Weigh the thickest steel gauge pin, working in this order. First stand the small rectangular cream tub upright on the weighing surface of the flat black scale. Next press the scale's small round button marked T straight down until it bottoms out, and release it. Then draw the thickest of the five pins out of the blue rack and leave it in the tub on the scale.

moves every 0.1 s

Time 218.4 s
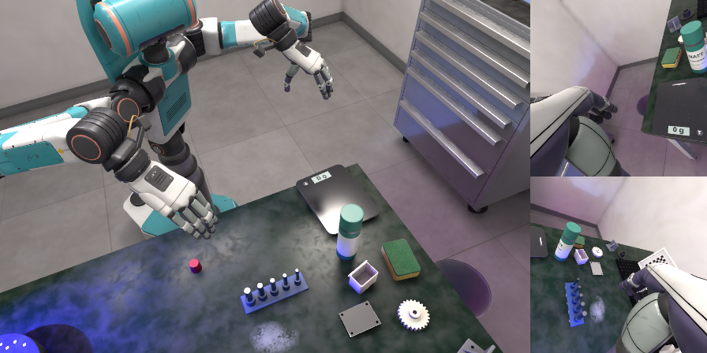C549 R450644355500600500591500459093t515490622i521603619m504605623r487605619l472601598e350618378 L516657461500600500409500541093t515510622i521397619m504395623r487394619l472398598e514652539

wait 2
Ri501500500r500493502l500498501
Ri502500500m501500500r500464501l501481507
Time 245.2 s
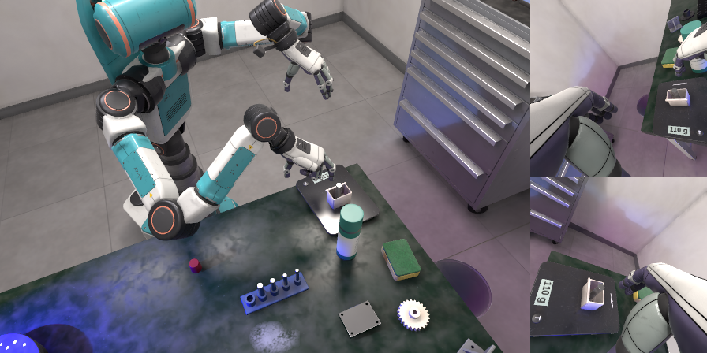C549 R513685411500600500599500489093t515490622i524603619m506605623r491531578l482532570e429683379 L516657461500600500409500541093t515510622i521397619m504395623r487394619l472398598e514653539

hold
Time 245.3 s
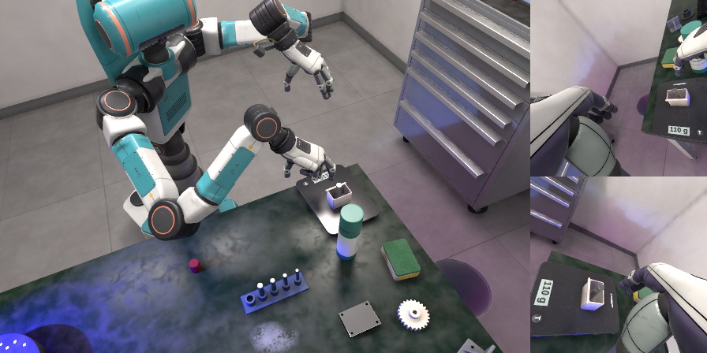C549 R513685411500600500599500489093t515490622i524603619m506605623r491531578l482532570e429683379 L516657461500600500409500541093t515510622i521397619m504395623r487394619l472398598e514653539

done
